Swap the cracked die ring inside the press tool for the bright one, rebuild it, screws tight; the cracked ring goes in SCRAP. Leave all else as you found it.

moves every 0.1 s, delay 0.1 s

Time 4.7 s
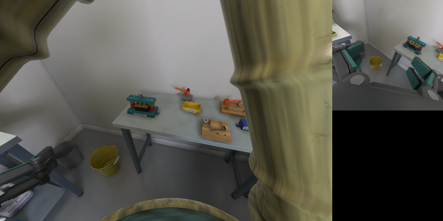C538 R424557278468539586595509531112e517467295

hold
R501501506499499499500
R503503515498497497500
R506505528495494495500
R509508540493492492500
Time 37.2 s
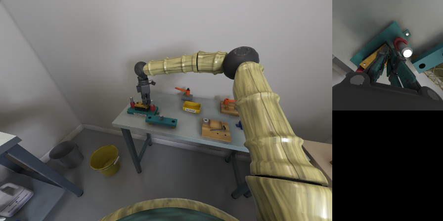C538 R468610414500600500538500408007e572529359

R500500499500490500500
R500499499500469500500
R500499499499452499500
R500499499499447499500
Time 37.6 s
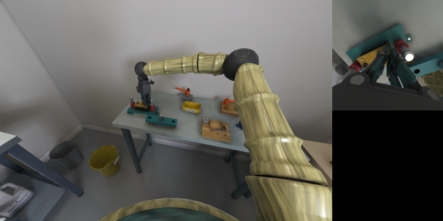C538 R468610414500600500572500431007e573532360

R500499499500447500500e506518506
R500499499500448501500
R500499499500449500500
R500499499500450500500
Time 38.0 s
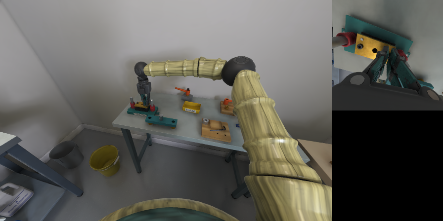C538 R468610414500600501599500512007e575539362

R500499499499450500500
R500499499499450500500
R500499499500450500500
R500499499500450500500
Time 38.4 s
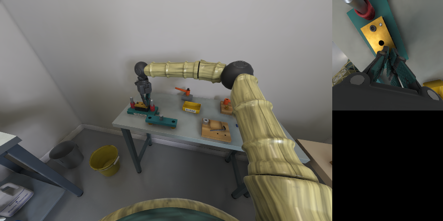C538 R468610414500600500570500571007e576543363

R500499499500450500500
R500499499500450500500e502513503
R500499499500450500500
R500499499499450500500
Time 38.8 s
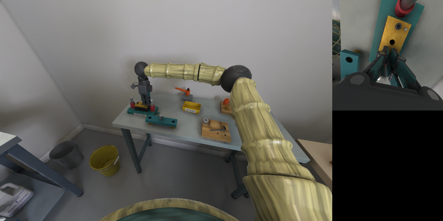C538 R468610414500600500502500600007e577548364

R500499499500449500500
R499499499500450500500
R499499499500450500500
R499499499500450500500
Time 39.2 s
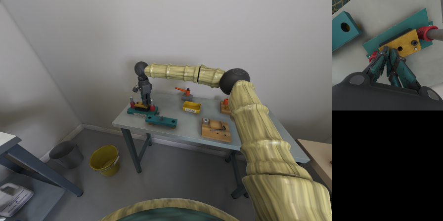C538 R468610414500600500431500573007e577551365

R500499499500450500500e501509502
R500499499500450500500
R499499499499450500500
R499500499499449499500
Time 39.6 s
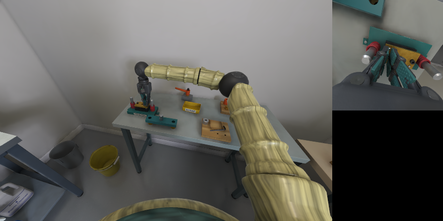C538 R468610414500600500400500496007e577554365

R499500499500449500500e501508501
R499500499500450500500
R500500499500450500500
R500500499500458500500
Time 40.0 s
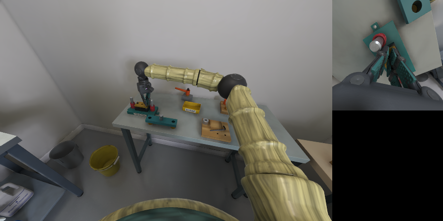C538 R468610414500600500430500428007e577557366

R500500499500478500500
hold
hold
R500500499499500500507
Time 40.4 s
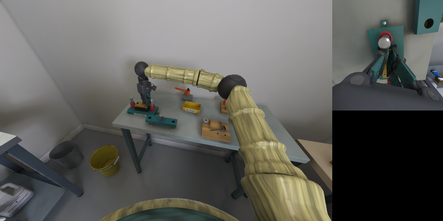C538 R468610414500600500439500420007e577557366

hold
hold
hold
R500500500500502500500
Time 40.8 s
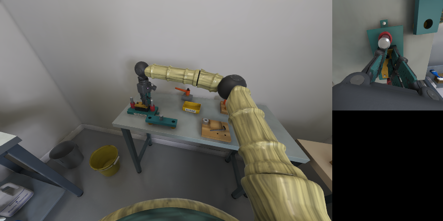C538 R468610414500600500440500420014e577557366

R499500500500517500500e500501500
R499499499500537500500
R500500499500548500500
R500499500500550500500
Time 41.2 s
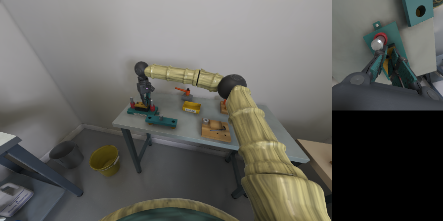C538 R468610414500600500410500457014e577556366

R500499500500550500500e498496500
R500499500500550500500
R500500500500550500500
R500500500500551500500
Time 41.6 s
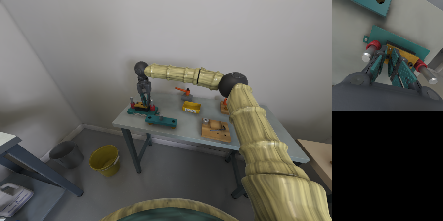C538 R468609414500600500405500531014e577553365

R499500499500551500500
R500500500500550500500e500495499
R500499500500550500500
R500500500500550500500
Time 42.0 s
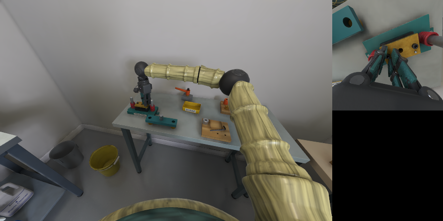C538 R468610414500600500454500589014e577550365

R500499499500550500500
R500499499500550500500
R500499500500550500500e498493499
R499500500500550500500
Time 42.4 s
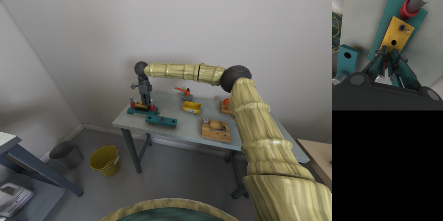C538 R468610414500600500537500593014e576547364

R499500500500550500500
R500499499500550500500
R500499499500550500500
R500500500500550500500e497491498
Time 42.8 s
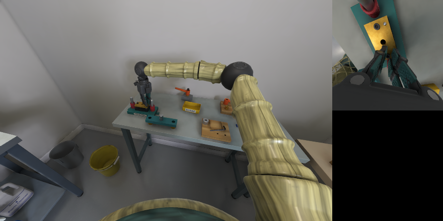C538 R468610414500600500591500542014e575542363

R500500500501550500500
R500500500500550500500
R500499499500550500500
R500499500500551500500
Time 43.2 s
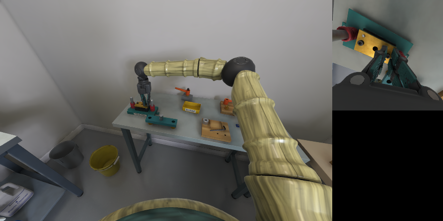C538 R468610414500600500594500466014e574537361

R499499500500552500500e497490497
R500500500500552500500
R500500500500552500500
R500500500500537500500
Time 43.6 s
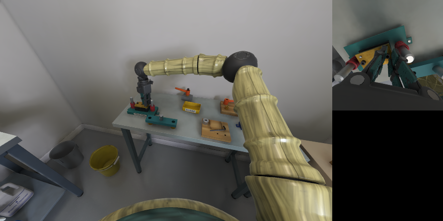C538 R468610414500600500551500414014e572531360

R499499499500515500494
R500499499
hold
hold
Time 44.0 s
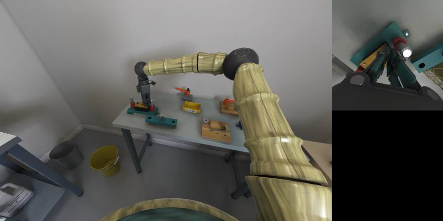C538 R468610414500600500539500408007e572530359

hold
R500500499500484500500
R500500499500463500500
R500500499500451500500
R500500499500448500500
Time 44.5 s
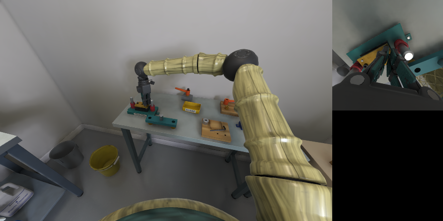C538 R468610414500600500575500434007e573533360

R500500499500448500500e504516505
R500500499500448500500
R500500499500448500500
R500500499500448500500
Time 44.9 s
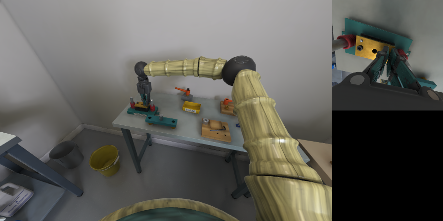C538 R468610414500600500600500507007e575539362

R500500499500448500500
R500500499499448500500e502514504
R500500499499448500500
R500500499500447500500
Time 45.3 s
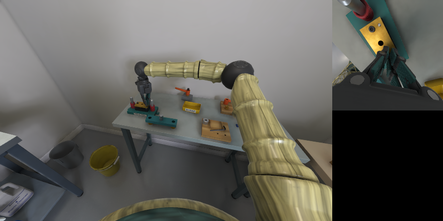C538 R468610414500600500566500575007e576544363

R500500499500448500500
R500500499500448500500
R500500499500448500500e501512503
R500500499500449500500
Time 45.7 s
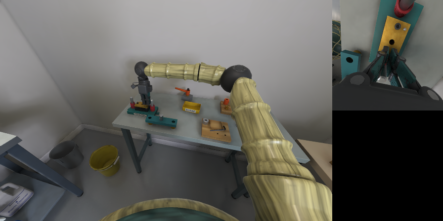C538 R468610414500600500492500600007e577548364

R500500499500449500500
R500500499500448499500
R500500499499448499500
R500500499499449500500e500510502
